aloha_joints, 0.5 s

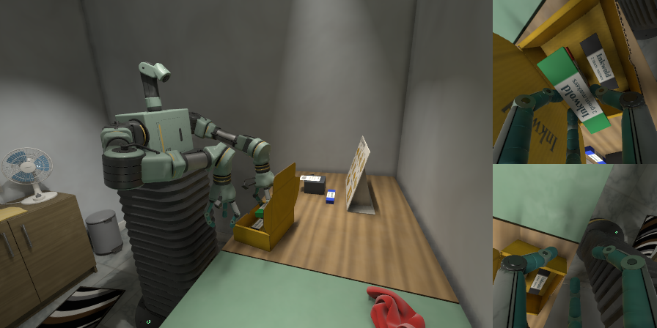R joints 84 41 -95 111 121 -102 -70, 436 -179 149, -10 2 -99, -98 15 11, 61, tips 0 -39 147, 33 19 146, -33 19 147. L joints 66 12 -69 87 100 -122 100, 542 17 125, 14 -2 -99, -98 15 -14, 38, tips 0 34 147, 19 -16 144, -18 -15 143. Torso joints 407. Base. Camera 836 -792 561, -41 87 -28, 91 41 -7
[1.144, 0.211, -1.202, 1.522, 1.742, -2.137, 1.746, 0.27, 0.000, 0.034, 0.147, 0.019, -0.016, 0.144, -0.018, -0.015, 0.143, 1.474, 0.711, -1.654, 1.930, 2.103, -1.780, -1.218, 0.43, 0.000, -0.039, 0.147, 0.033, 0.019, 0.146, -0.033, 0.019, 0.147, 0.407, 0.000, 0.000, 0.000]

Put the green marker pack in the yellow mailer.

[1.075, 0.167, -1.176, 1.393, 1.597, -2.042, 1.596, 0.17, 0.000, 0.018, 0.141, 0.014, -0.005, 0.141, -0.014, -0.006, 0.141, 1.474, 0.711, -1.654, 1.929, 2.103, -1.780, -1.218, 0.43, 0.000, -0.038, 0.147, 0.034, 0.019, 0.146, -0.033, 0.019, 0.147, 0.407, 0.000, 0.000, 0.000]
